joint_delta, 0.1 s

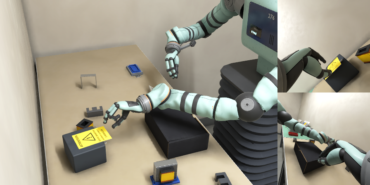R joints 3 49 -16 128 89 -48 12, 362 -136 945, 0 61 -79, 76 51 40, 0, tips 13 34 105, 17 45 105, 4 42 105. L joints 51 9 -47 61 -24 -65 104, 675 42 907, 69 10 -72, -72 -9 -69, 15, tips 13 -20 105, 13 -59 105, 5 -36 63. Torso joints 285. Base. Camera 843 881 1542, -26 -81 -52, -95 31 -1

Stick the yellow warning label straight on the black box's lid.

R500500500500499500500500t500505498i500497499m500498499 L500486500474474494528501t500500500i500500500m500500500 B500500500
